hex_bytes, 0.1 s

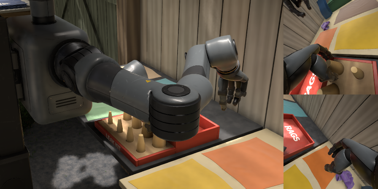R 265 486 1052, 0 100 0, 63 0 78, 34, tips 17 21 124, 26 72 125, 6 72 125, -13 40 67. L 63 641 1157, -2 100 2, -95 -2 30, 57, tips 17 -10 123, 27 -84 125, 6 -84 124, -13 -40 66. Base. Camera 722, 0 40 92, 100 0 0

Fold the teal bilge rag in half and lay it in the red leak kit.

800800800800800800A438008008008008008008008008008008008007FF7FF7DC800800800666800800800800800800800800800800800800800800800
